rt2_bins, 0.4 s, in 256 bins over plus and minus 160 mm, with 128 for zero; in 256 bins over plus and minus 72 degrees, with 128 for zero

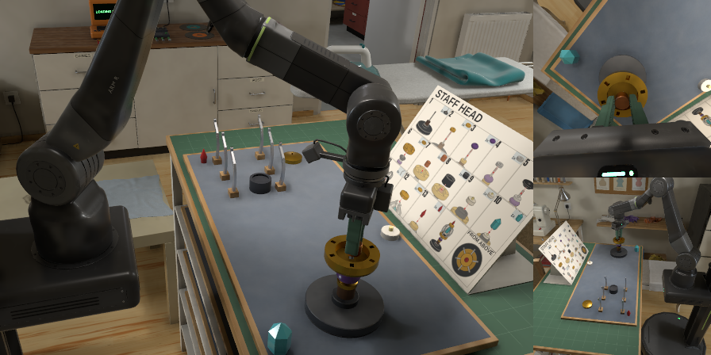R 514 -301 1027, 0 0 -100, 62 79 0, 25. Base. Camera 146 -908 1539, 28 82 -50, 95 -30 4

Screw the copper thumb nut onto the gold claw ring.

0 128 128 130 128 129 128 254 128 128 128
